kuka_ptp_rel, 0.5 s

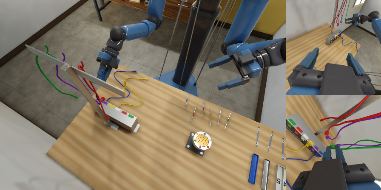R joints 1 8 107 7 -58 -76, 656 -205 284, 84 9 -54, 54 -32 78, 18. L joints 36 2 136 66 -109 -45, 439 237 395, 55 -66 -50, -77 -64 0, 94. Torso joints 753. Base. Camera 858 198 831, -39 -30 -87, -57 82 -3

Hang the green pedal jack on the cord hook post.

R: PTP_REL {A1 5.96, A2 5.53, A3 -12.87, A4 6.28, A5 4.96, A6 -10.12}
R: GRIP(0.4)
L: PTP_REL {A1 0.14, A2 -0.04, A3 0.09, A4 0.12, A5 -0.07, A6 -0.01}
